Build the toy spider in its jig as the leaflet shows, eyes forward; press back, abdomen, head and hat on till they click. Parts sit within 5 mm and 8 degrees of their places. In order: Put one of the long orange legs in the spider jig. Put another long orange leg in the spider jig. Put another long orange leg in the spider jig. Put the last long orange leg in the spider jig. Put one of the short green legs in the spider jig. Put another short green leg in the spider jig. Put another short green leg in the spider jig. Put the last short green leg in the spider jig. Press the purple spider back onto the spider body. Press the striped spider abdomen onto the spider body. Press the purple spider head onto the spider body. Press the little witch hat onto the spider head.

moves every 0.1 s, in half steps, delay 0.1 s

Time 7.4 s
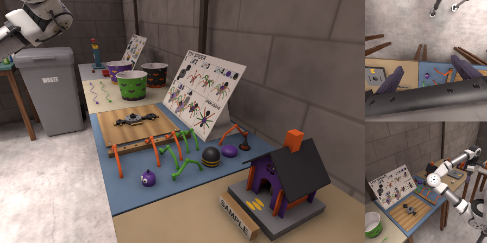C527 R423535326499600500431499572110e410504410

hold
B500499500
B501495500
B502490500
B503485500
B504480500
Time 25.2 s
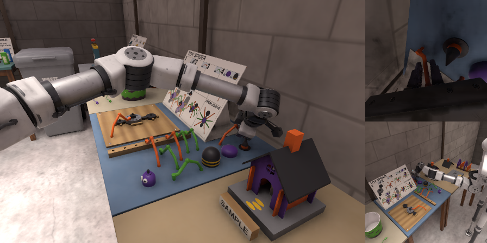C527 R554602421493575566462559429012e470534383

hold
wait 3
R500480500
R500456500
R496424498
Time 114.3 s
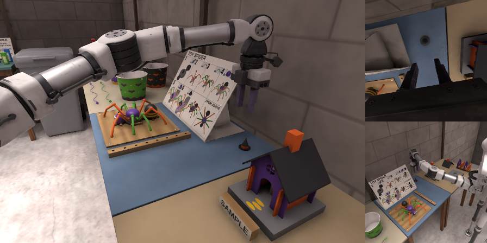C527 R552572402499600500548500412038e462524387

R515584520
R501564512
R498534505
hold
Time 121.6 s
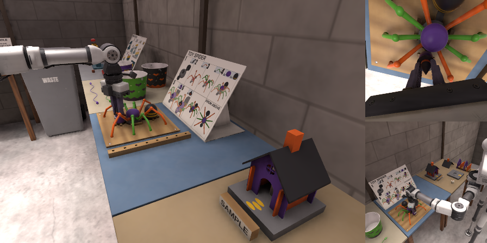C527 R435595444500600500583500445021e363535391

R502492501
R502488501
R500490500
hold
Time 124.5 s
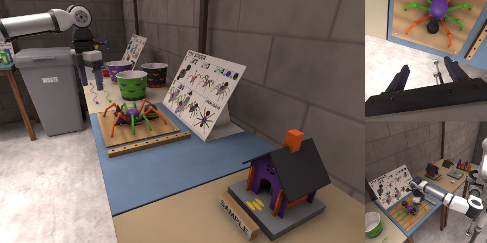C527 R418565436500600500583500445080e351522377

hold
hold
hold
hold
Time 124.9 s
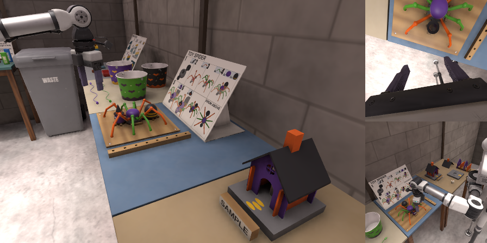C527 R418565436500600500583500445080e351522377

done
